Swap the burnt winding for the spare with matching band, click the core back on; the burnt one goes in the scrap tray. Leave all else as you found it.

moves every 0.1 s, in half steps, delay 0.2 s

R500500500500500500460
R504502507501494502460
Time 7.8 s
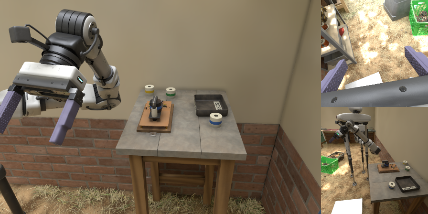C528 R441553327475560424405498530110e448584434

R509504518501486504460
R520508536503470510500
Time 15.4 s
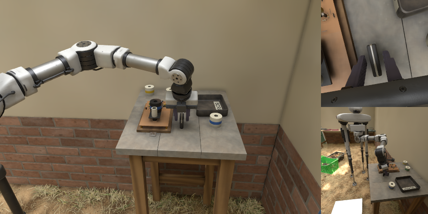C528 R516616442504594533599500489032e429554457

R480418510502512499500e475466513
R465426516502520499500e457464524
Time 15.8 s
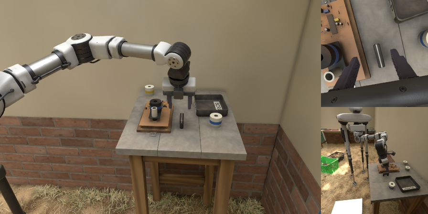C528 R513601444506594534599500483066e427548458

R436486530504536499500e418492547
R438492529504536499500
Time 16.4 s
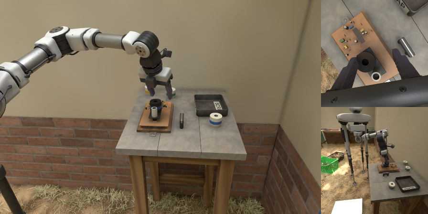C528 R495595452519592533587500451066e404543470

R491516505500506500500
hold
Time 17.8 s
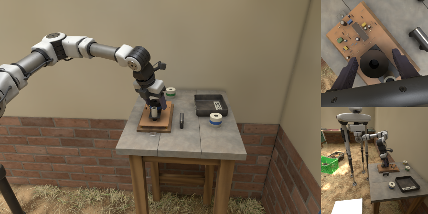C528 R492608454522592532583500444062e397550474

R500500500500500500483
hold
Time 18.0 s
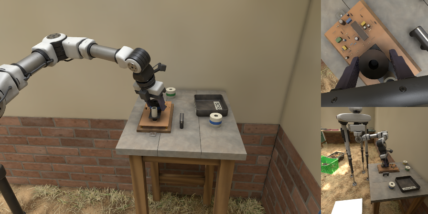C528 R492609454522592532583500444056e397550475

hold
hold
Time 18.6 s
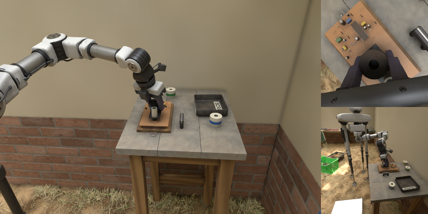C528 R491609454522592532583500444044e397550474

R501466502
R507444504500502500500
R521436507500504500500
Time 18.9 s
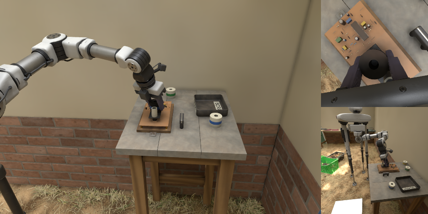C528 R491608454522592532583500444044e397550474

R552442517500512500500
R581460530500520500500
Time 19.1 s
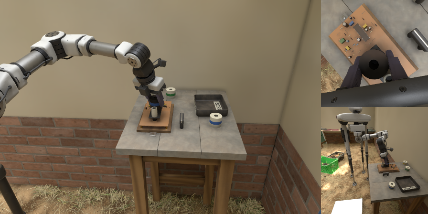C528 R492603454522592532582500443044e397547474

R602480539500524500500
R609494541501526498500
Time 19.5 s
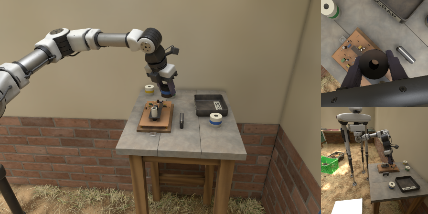C528 R506594459525593529575500434043e405545470

R613502542500528500500
R611508540502526499500
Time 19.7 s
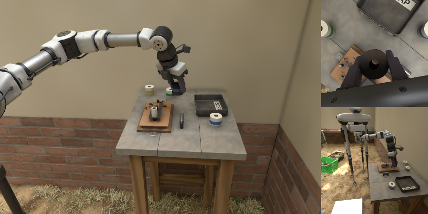C528 R517594463528592526569500428043e412547467

R603528536501524498500
R589552532501522498500
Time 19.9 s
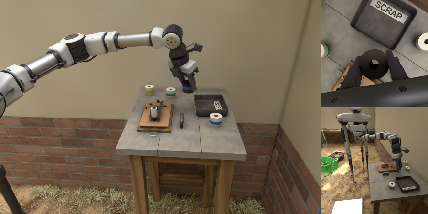C528 R528594467530593523562500421043e421550463

R560580523501514498500
R533596514502508499500
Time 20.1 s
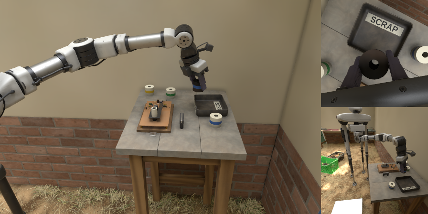C528 R539596471532593521555500416043e430552456

R512592507
R504572501
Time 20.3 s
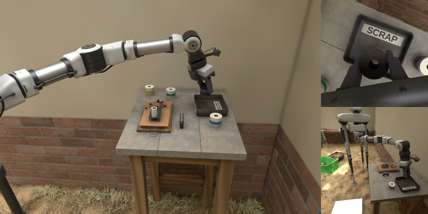C528 R546603473533592519550500413043e437557451

R500546500
R498528501
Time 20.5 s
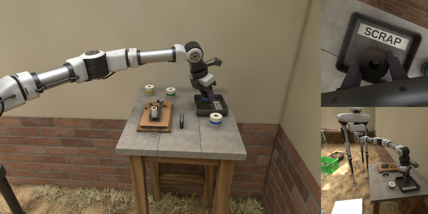C528 R547613474533592519548500413043e438562450

R498514501
hold
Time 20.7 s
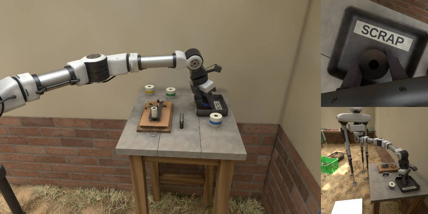C528 R548618474534592519548500412043e438565450

hold
R500500500500500500500
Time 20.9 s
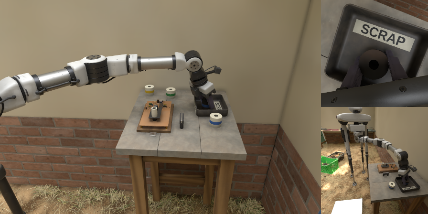C528 R548619474534592519548500412043e438565450

hold
hold
hold
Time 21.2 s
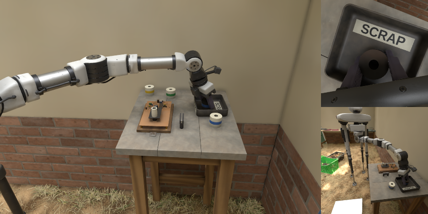C528 R547619474534592519548501412043e438565450

R500502500500500500510
hold
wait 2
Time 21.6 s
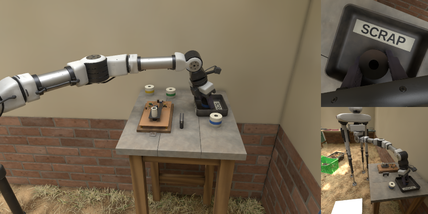C528 R547619474534592519548501412043e438565450

hold
hold
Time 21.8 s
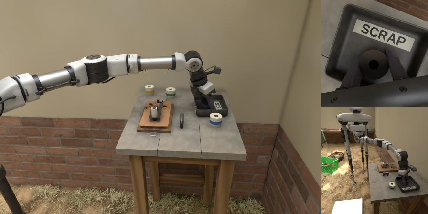C528 R547619474534592519548501412052e438565450

R500494500500500500511
R500484500498500501500
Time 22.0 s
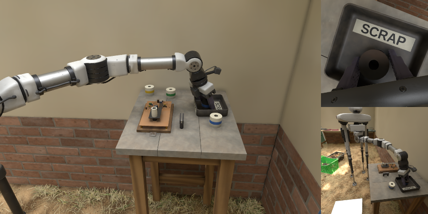C528 R547619474534592519548501412053e438565450

R499470498
R499454496
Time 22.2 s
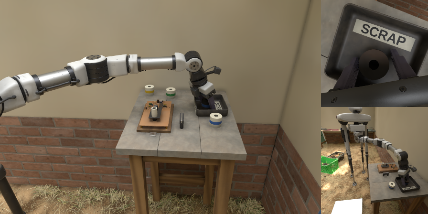C528 R547619474534592519548501412064e438565450

R502448483500500500504
R503452458
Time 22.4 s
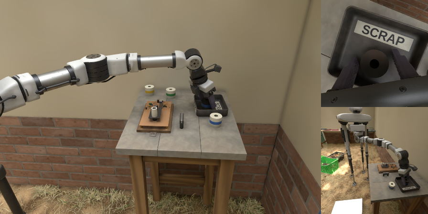C528 R547616474534592519548500412064e438564450

R505468426
R507480405
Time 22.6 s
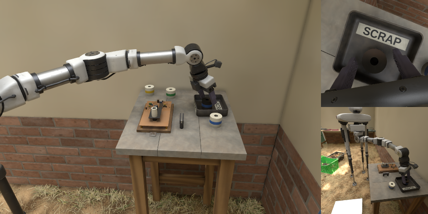C528 R547611473534592519548500413068e438561450

R506490395
R507498397
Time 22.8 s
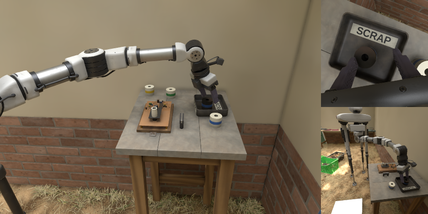C528 R548607466534592519548500412068e438559450

R505506414
R504516439
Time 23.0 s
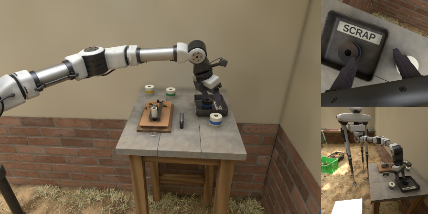C528 R549606455534592519548500413068e438557449

R503518466
R501512487
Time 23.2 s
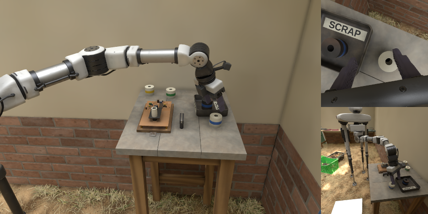C528 R549606446534592519549500413068e439557448

hold
hold
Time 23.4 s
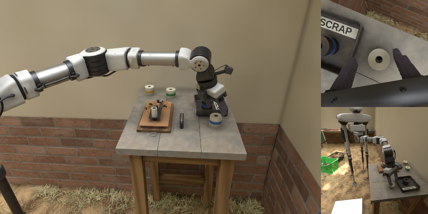C528 R549608442534592519548500413068e440557447

hold
R500512500
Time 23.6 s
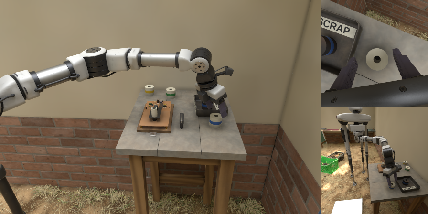C528 R549609442534592519548500413068e440558447

R502524499
R501538498
R503546497500500500488
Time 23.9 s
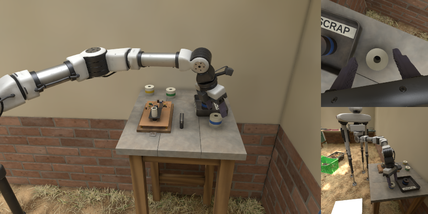C528 R549609442534592519548500413068e440558447

R501544498
R502532499
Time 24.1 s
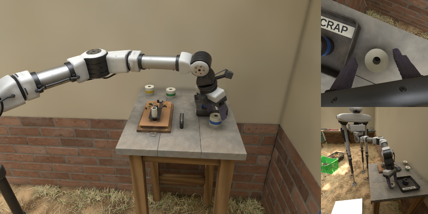C528 R550613442534592519549500413068e440560447

R501516498
hold
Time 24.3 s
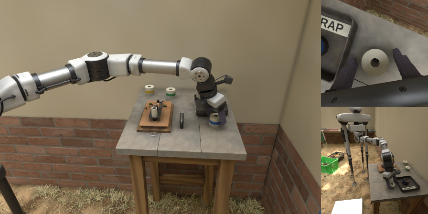C528 R550617441534592519548500413068e441562447

R500500500
R500500500500500500483
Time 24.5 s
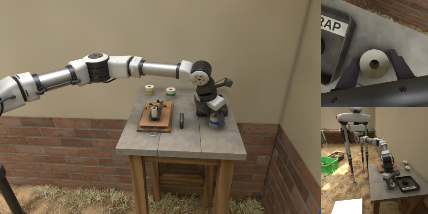C528 R550620441534592519548500413056e441563447

hold
R500500500
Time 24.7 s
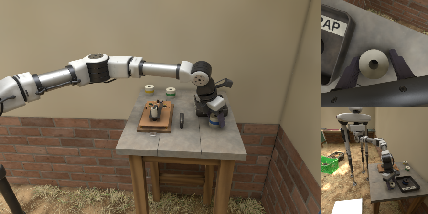C528 R550620441534592519548500413056e441563447

hold
hold
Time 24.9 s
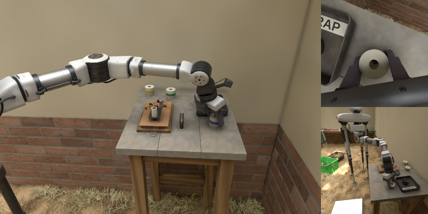C528 R550620441534592519548500412046e441563447

R500500500500500500490
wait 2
R500484500
R498464501
R494430502499498498500
R482410503500496500500
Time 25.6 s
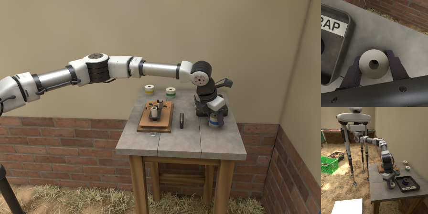C528 R550619441534592519548500413046e441563447

R455408510500490500500
R424426517500484500500
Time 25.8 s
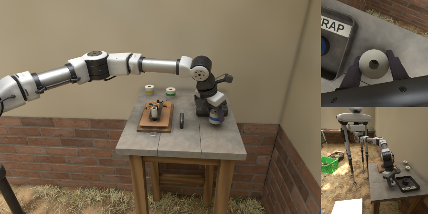C528 R550613441534592519549500413046e440560447

R399454524500478500500
R387478525501474502500
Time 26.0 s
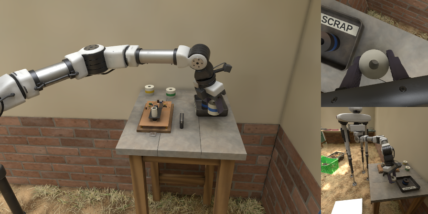C528 R546603442534592520551500414046e438554449

R380492524501472502500
R380496524499472502500
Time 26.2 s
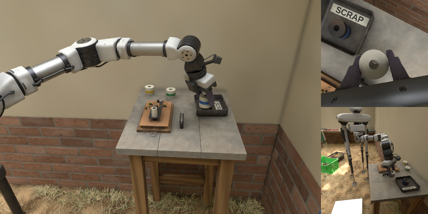C528 R536598444533592522557500418046e430550456

R378496525498472501500
R380498524498472501500e412488543
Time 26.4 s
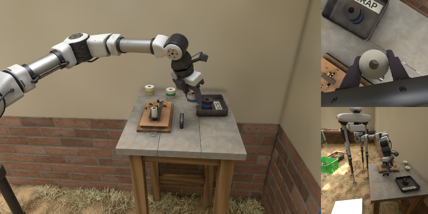C528 R525597447530592526565500424046e422547462

R386504523501472502500e415494538
R398512522501476502500e427496528
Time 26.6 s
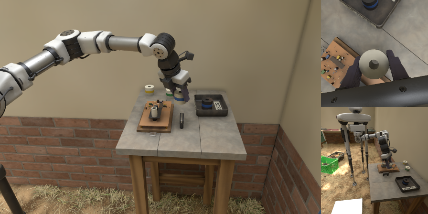C528 R513597449528592528572500430046e413545467

R429522515501484502500
R463528508498490501500
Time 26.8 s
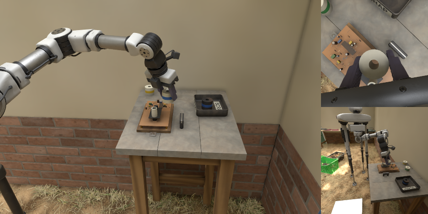C528 R501597451525592531578500437046e404545471

R488522501
R496510501
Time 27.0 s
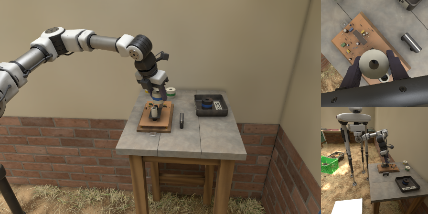C528 R493598453523592532582500442046e398544473

hold
hold
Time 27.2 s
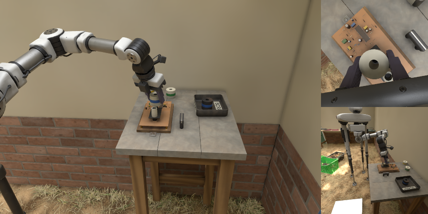C528 R492601454522592532583500444046e397546474

hold
R500502500
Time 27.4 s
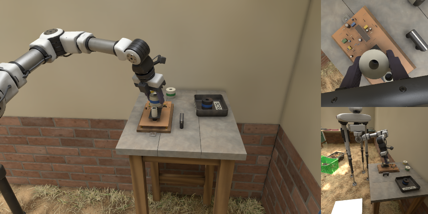C528 R491601454522592532583500444046e396546474

R500506500
R500512500
R500516500
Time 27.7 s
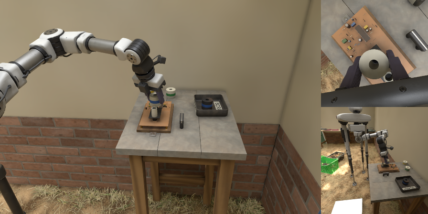C528 R491602454522592532583500444046e396546474

R500522500
R499526498
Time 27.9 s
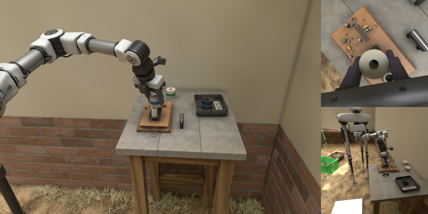C528 R492603454522592532583500444046e397546474

R499524498
R500518500
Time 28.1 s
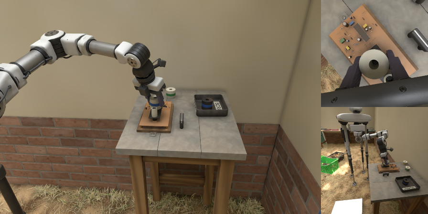C528 R491605454522592532583500444046e397547474

R500510500
hold
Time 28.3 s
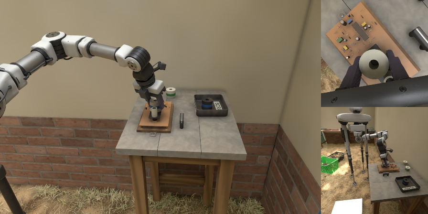C528 R491608454522592532583500444046e397548474

hold
R500504500500500500510
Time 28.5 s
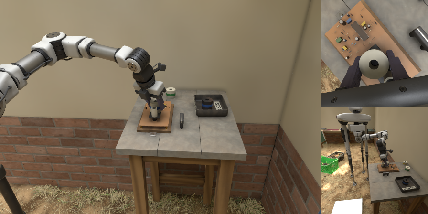C528 R492608454522592532583500444046e397549474

hold
hold
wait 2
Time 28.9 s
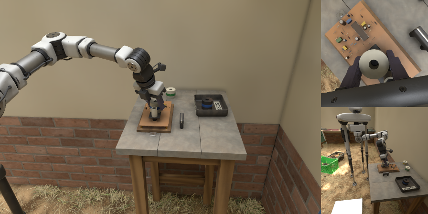C528 R491608454522592532583500444048e397549474

hold
R500490500500500500509
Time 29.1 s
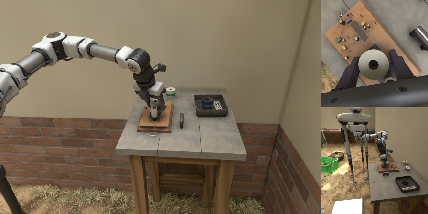C528 R492609454522592532583500444056e397549474

R500476500
R502458499
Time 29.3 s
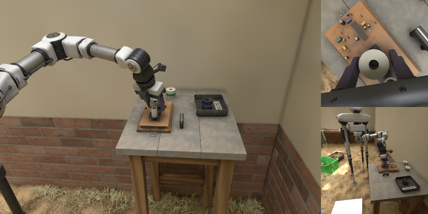C528 R492609454522592532583500444062e397549474

R504446499500498500500
R516448491500490500472
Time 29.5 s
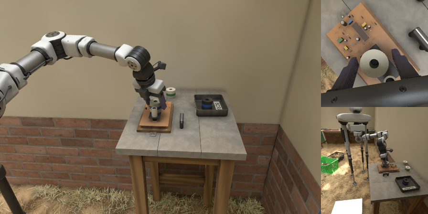C528 R491606454522592532583500444065e397548474

R533462485498480501500
R551480476497472503500
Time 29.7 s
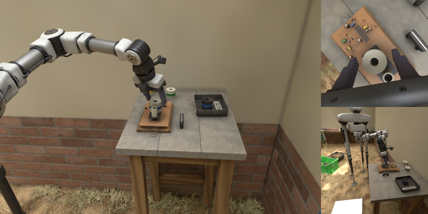C528 R492600453522592532583500445065e397546474

R561494473495466504500
R566502469496462501500
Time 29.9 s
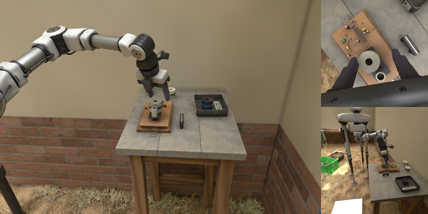C528 R496597452519592533588499452065e401543472

R568508469496460501500
R562522471496464501500
